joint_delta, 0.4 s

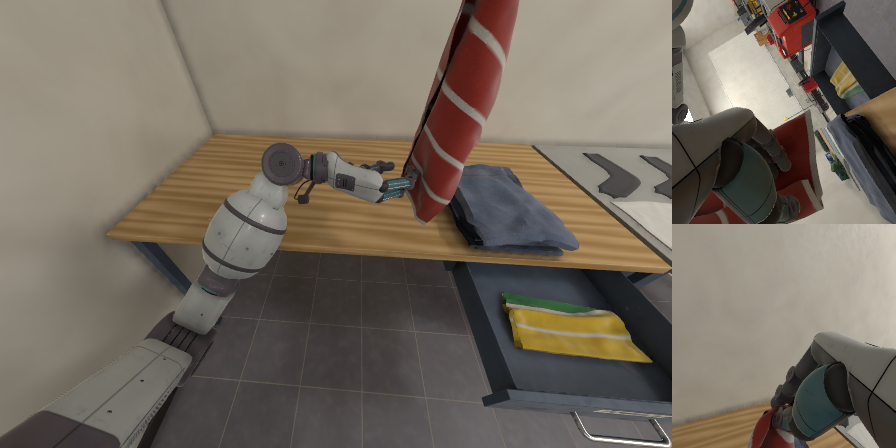R joints 8 137 62 119 73 -85 116, 677 -167 1414, 59 8 -80, 65 -64 42, 0, tips 19 44 154, 31 61 154, 6 64 156. L joints 64 19 -24 114 92 -61 -123, 696 -94 1047, 67 -74 -8, 74 67 0, 35, tips 21 -30 153, 30 -86 154, 6 -86 154. Torso joints 376. Base. Head 5 45. Camera 235 7 1328, 70 6 -71, 9 -100 0

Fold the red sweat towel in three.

Rt506534486i497480491m501488494 L507499498491500496499499t500500500i500500500m500500500 B500500500
